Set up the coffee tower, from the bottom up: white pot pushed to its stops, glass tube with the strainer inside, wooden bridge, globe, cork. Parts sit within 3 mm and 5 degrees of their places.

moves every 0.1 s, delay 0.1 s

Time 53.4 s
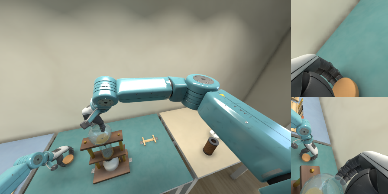C532 R447578321501600504413499549047t515515624i521577626m504577625e540534317 L375662328500600500501500400050t516485625i522420625m505421625e389588239

Rt500499500i501500500m500499500 L505475500
Ri500501500m500501500 L511462499500502500500
Rt500499500i500502500m500502500 L519455498500503499500
Rt500499500i499502500m500503500 L525450498500503499500
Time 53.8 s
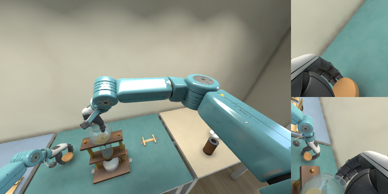C532 R447578321501600504413499549050t515513624i522578626m504578626e540534317 L377653328500600500500500400050t517485625i522420625m505421625e385586236

Rt500498500i500503500m500503500 L527449497500503500500e485483492
Rt500492500i500508500m500508500 L527449498499504500500
R500498500t500493500i500508500m500508500 L526449498499504500500
R500490500 L527449498500504499500
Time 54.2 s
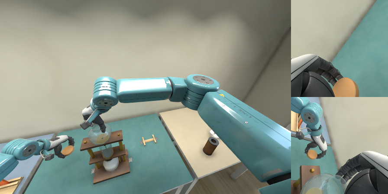C532 R447579321501600504413499549057t515510624i521582626m504582626e540534317 L388632327499600500495500400050t517485625i522420625m505421625e379580232

R501481499 L526448497500504499500t500481497
R508478499 L527449497500504499500
R519480500 L526449498499503500500
R533484502 L527449498499503500500
